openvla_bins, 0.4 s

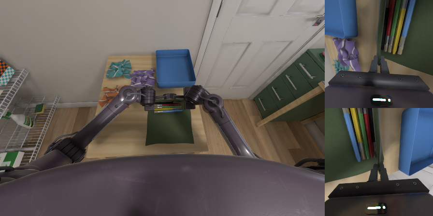R 133 -45 741, -1 3 100, -4 -100 3, 7. L -67 -38 737, -2 3 100, 4 100 -3, 7. Base. Camera 1439, 0 -49 -87

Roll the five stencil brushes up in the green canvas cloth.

127 133 126 136 127 128 15 128 132 126 136 128 129 14 128 128 128
